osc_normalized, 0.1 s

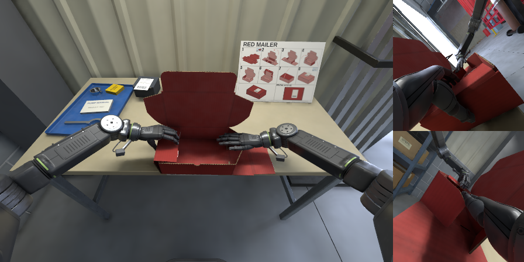R 514 -152 794, -1 49 -87, 14 86 48, 23, tips 42 89 62, 22 120 82, 3 129 85, -15 121 82, -34 103 72. L 509 108 848, 6 -50 -87, -10 86 -50, 70, tips 12 6 104, 18 -77 105, 3 -77 105, -10 -75 102, -24 -83 88. Base. Head 0 47. Camera 131 1 1337, 68 0 -73, 0 -100 0

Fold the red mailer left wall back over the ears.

[0.000, 0.000, 0.000, 0.000, 0.000, 0.000, 0.40, 0.000, 0.000, 0.000, 0.000, 0.000, 0.000, 0.000, 0.000, 0.000, 0.000, 0.000, 0.000, -0.002, 0.010, -0.011, 0.002, 0.003, -0.029, 0.079, 0.012, -0.018, -0.42, 0.000, 0.000, 0.000, 0.000, 0.000, 0.000, -0.001, 0.009, -0.001, -0.003, 0.006, 0.000, 0.000, 0.016, 0.005, 0.000, 0.000, 0.000, 0.000, 0.000]
